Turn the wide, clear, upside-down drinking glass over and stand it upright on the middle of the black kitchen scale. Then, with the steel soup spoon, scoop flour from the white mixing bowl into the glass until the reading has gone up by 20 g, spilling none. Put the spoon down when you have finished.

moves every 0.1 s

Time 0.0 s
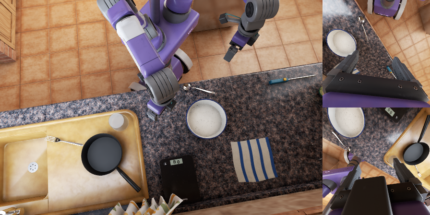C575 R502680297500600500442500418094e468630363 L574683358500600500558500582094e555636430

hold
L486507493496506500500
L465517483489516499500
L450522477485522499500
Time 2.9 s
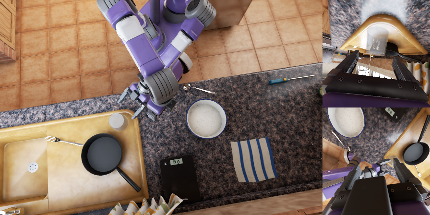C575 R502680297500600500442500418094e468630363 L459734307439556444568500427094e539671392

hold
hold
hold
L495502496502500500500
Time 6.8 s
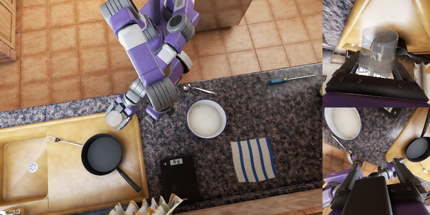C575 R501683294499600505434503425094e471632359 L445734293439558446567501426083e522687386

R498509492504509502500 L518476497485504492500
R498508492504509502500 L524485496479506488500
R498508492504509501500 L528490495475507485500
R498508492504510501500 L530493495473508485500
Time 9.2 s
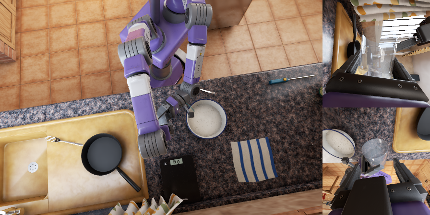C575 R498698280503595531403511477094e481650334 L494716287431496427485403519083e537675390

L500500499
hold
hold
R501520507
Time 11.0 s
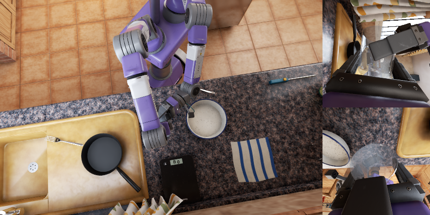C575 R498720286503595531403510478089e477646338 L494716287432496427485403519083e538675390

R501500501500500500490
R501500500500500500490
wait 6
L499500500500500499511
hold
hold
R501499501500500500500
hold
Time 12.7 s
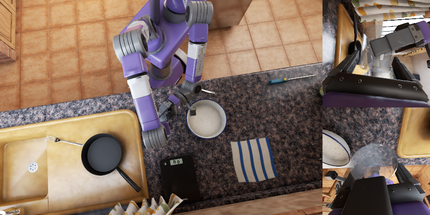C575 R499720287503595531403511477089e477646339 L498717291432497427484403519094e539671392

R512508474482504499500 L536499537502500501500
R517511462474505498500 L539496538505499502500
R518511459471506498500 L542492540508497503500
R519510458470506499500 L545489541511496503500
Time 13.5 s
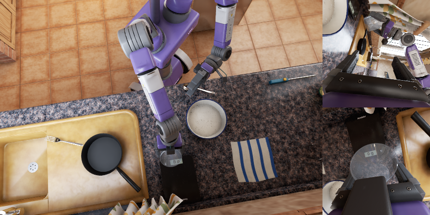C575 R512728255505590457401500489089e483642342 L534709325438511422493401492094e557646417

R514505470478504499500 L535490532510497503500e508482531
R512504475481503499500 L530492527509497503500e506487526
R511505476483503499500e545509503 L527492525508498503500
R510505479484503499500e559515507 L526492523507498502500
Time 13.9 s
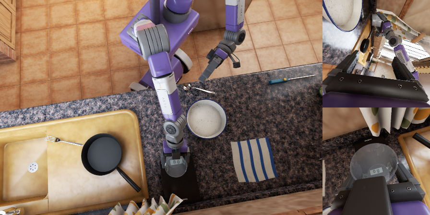C575 R517731243503574433400499495089e498645342 L547705337441519421498402478094e560639429

R508505481486503499500e572526512 L524493522507498502500
R509502482487503499500e576537515 L523494522507497502500
R510499479486503500500e567546512 L526492524508497502500
R510504476486502500500e552552504 L535489532510497503500
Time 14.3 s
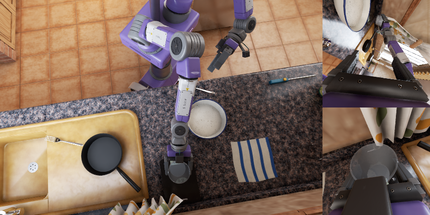C575 R520733236501561421400500499089e526659346 L556703346444525421502405469094e561635438

R508514475488501500500e536554496 L542487539512496504500
R506522477493501500500 L545487542513495505500
R504523482 L545487543514496505500
R500514490 L545486543514496504500
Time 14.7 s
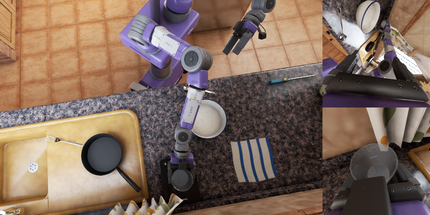C575 R524741225499550413400500500089e535678342 L577697365447537424511414451094e562632450

L545486543513496504500
R500500501 L546486544513496504500
L540488538512496504500
L522493521507498503500
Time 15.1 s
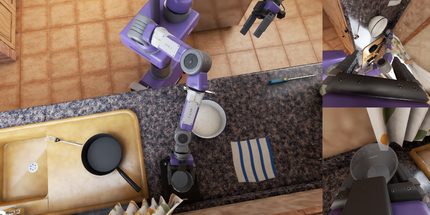C575 R524742225499550413400500500089e535679342 L596691383450548428519425436094e565632456

L506498506
L500500499500500500500
L500500499
hold
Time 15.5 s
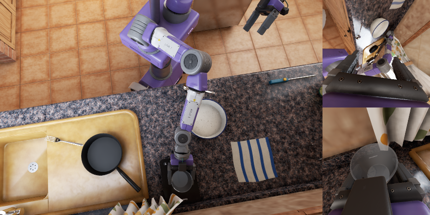C575 R524742225499550414400500500089e535679342 L598691384449549429520427435094e566633456

hold
hold
R499499500
R499498500
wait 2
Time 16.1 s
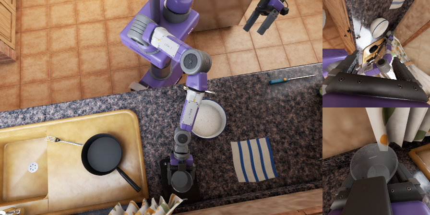C575 R523742225499550414400500500089e535678342 L598691384449549429520427435094e566633456

R501510494
R502520488499500500500
R501521490
R500513495499500500510
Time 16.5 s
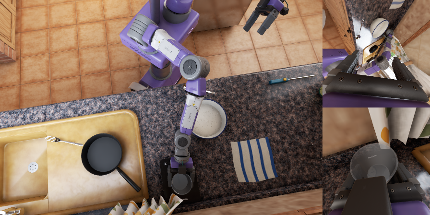C575 R524748221499550413400500501089e535685339 L598691384449549429520427435094e565633456

R500505499
hold
hold
hold
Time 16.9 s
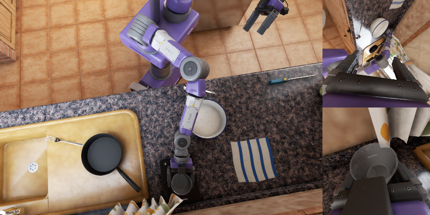C575 R524749221499549413400500501094e535687338 L598691384449549429520427435094e566633456

hold
hold
hold
hold
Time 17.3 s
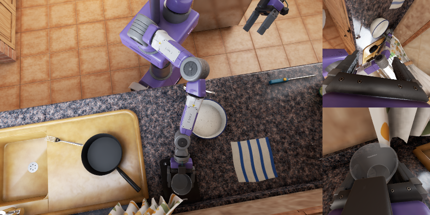C575 R524750221499549413400500501094e535687338 L598691384449549429520427435094e566633456

R500489515
R500477530
R502469537500503499500
R503467537501506499500 L500500501
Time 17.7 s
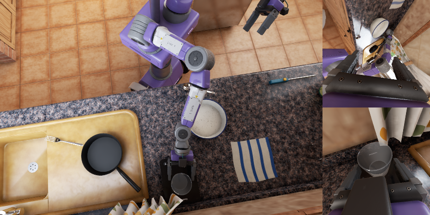C575 R524741231499549413400500502094e540679347 L598691384449549429520427435094e566633456

R506464536502511499500
R508461537502517499496
R511466542502521498500
R513475547502524498487e504477538
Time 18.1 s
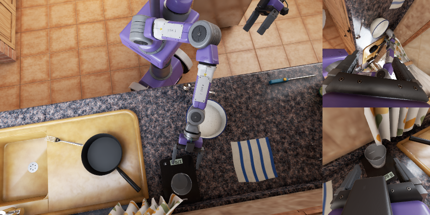C575 R528726247481551416403503523093e541663363 L597691384449549429520427435094e566633456

R515488554503527498500
R517496559503529497491
R518502564503531497500
R519503566503532497491
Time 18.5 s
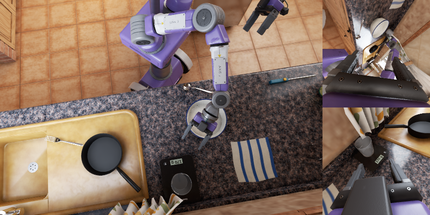C575 R534723268456555429417505556072e545661378 L598691384449549429520427435094e566632456

R519504566503532497500
R520505567503532497490
R521505568503532497500
R522505568503531497491
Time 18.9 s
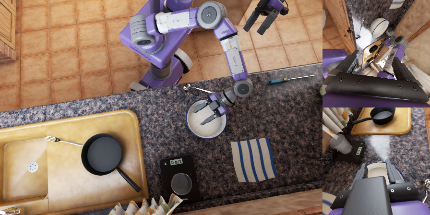C575 R544725300430561462456505589053e550666384 L598691384449549429520427435094e566632456

R521507565503530497500
R519510562503529497496
R515516555503526498500
R511522548503522498500
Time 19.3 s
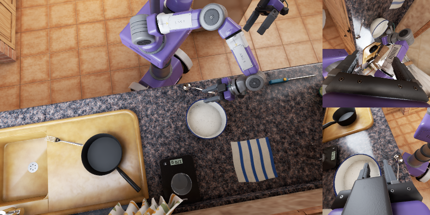C575 R552729325424565494495503600040e552670386 L598691384449549429520427435094e566632456

R506531539502518498500
R502538532501514499500
R498542526501512499500
R497541522501510499500
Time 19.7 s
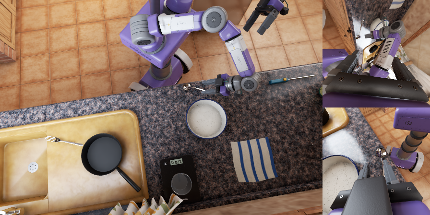C575 R553742338426566510515501599040e555676388 L598691384449549429520427435094e566632456

R498526513501506499500
R500509505
hold
R500500500
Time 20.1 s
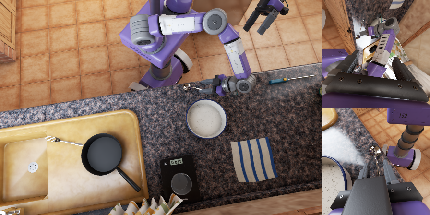C575 R553751343427567516522500598040e556679388 L598691384449549429520427435094e566632456

R499501500
R496508500
R493515501
R491519502
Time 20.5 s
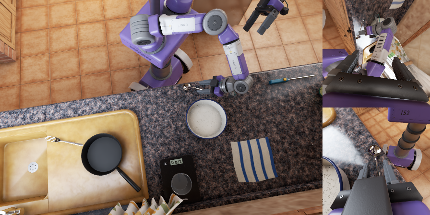C575 R551755343427567516522500598040e556680388 L598691384449549429520427435094e566632456

R491518502
R495512501
hold
R500500500
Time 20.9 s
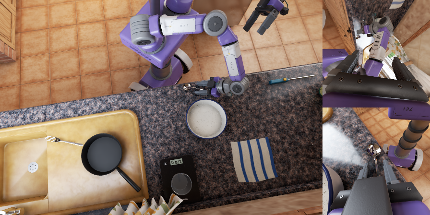C575 R549760344427567516522500598040e557682388 L598691384449549429520427435094e566632456

R500499500500500500460
hold
hold
hold
hold
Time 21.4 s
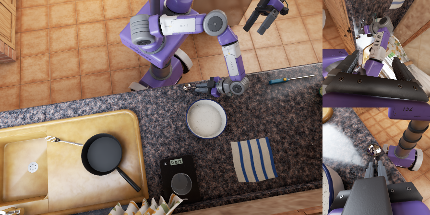C575 R549760344427567516522500598007e557682388 L598691384449549429520427435094e566632456

hold
hold
hold
R500478500
R500456500
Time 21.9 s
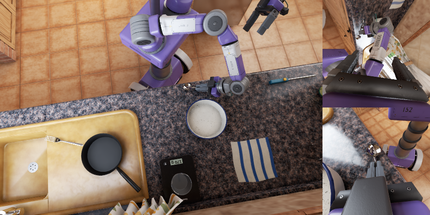C575 R549756344427567516522500598005e556680389 L598691384449549429520427435094e566632456

R501447500500499499500
R501451499501498499500
R504458497503495497500
R507467494504490495500
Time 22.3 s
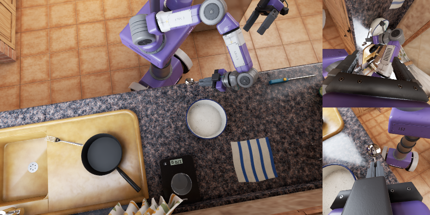C575 R550736343429569515518498598005e551667391 L598691384449549429520427435094e566632456

R510477491506484492500
R513485489507480490500e490484501
R514493486509476487500
R514497484510473486500
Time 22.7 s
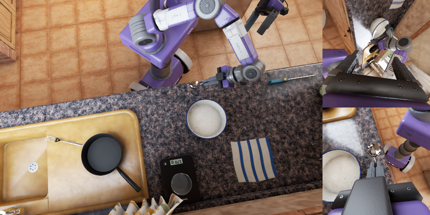C575 R554729340435576505494489599005e546659391 L597691384449549429520427435094e566633456

R512499483510473485500
R510499482510473485500
R508498480511472484500
R505498478511472485500
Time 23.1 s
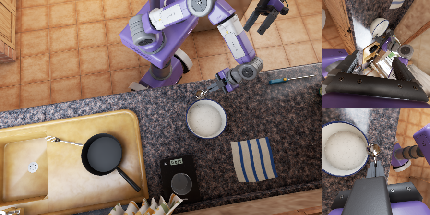C575 R559728331458590494446480582005e537649386 L598691384449549429520427435094e566633456

R503499477511473485500
R502501476510474485500
R500506477510478486500
R498512480509484488500
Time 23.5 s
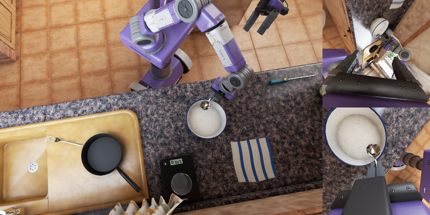C575 R560729321480598497417485553005e526642374 L598691384449549429520427435094e566633456

R497519485508491492500
R495523489506496495500
R494522491504499497500
R494518491
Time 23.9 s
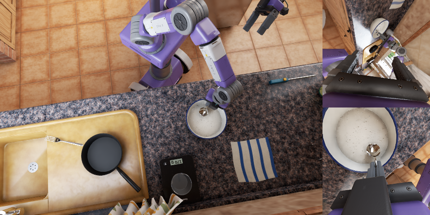C575 R558737316489599504411488544005e524644365 L598691384449549429520427435094e565633456

R494515491499501500500
R494514491498501501500
R494513491497500502500
R494513491496500503500
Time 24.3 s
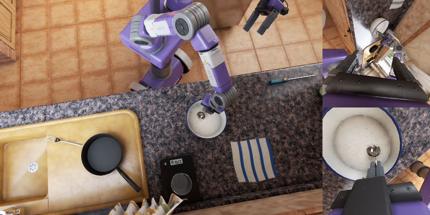C575 R555744311488599503412488545005e526647363 L598691384449549429520427435094e566633456

R493511491492500505500
R493508491489500507500
R495501493488500508500
R497495495488500509500
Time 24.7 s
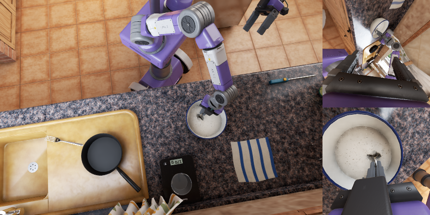C575 R553747308479597489413486547005e532649367 L598691384449549429520427435094e566633456

R499489498487500509500
R500485500487500509500
R501484501486500509500
R501486501485500510500
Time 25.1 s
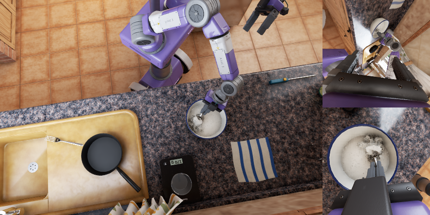C575 R552741307466590471415484550005e538651379 L598691384449549429520427435094e566633456

R501488501484500511500
R501489502483500511500
R501489501483500511500
R500490500484500511500
